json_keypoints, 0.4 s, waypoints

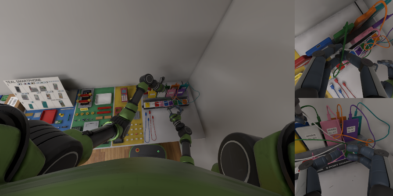R 481 -216 112, 98 -12 -17, -12 -99 0, 13, tips 0 -15 129, 12 14 131, -12 14 131. L 590 -102 181, 37 -33 -87, -54 -84 9, 0, tips 0 -2 140, 12 -11 148, -12 7 140. Base. Head 3 62. Camera 98 2 953, 47 2 -88, 5 -100 0
{"right": {"points": [364.0, -201.4, 132.8, 483.2, -200.0, 111.8, 479.2, -232.3, 111.8], "thumb": [0.0, -15.4, 129.3], "index": [11.5, 14.4, 130.5], "middle": [-11.5, 14.4, 130.5]}, "left": {"points": [544.7, -62.3, 285.5, 584.3, -110.3, 182.4, 595.0, -93.5, 180.6], "thumb": [0.0, -2.0, 139.6], "index": [11.5, -10.9, 147.7], "middle": [-11.5, 7.5, 140.4]}, "base": [0.0, 0.0, 0.000], "head": [0.049, 1.080]}

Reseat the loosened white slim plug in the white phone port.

{"right": {"points": [363.9, -201.3, 132.6, 483.2, -199.8, 111.6, 479.1, -232.3, 111.6], "thumb": [0.0, -15.0, 129.5], "index": [11.5, 14.2, 130.7], "middle": [-11.5, 14.8, 130.6]}, "left": {"points": [531.6, -56.6, 273.9, 583.0, -113.4, 181.1, 592.5, -96.1, 177.8], "thumb": [0.0, -27.0, 120.4], "index": [11.5, 23.2, 127.6], "middle": [-11.5, 23.1, 129.6]}, "base": [0.0, -0.1, 0.000], "head": [0.048, 1.079]}
